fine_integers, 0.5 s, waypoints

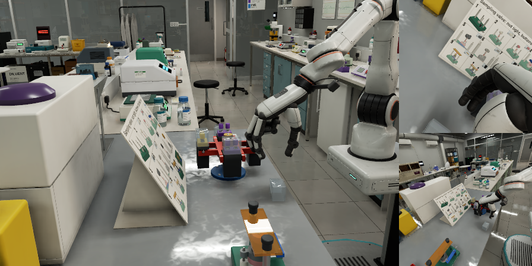R 523 253 994, 0 0 -100, 100 -8 0, 59, tips 21 26 177, 33 106 179, 9 106 178, -14 57 94, -30 56 84. Base. Camera 839 1198 1374, -10 -94 -31, -99 11 -2
52285,25336,99370,-23064,-21297,-11,5858,2090,2642,17657,3324,10612,17862,908,10649,17813,-1368,5678,9363,-2990,5568,8444,0,0,0

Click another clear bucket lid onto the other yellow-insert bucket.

51497,26513,90868,-23825,-20379,-4,5877,2100,2649,17695,3321,10616,17859,905,10653,17809,-1379,5694,9310,-3036,5573,8430,-1,-1,0
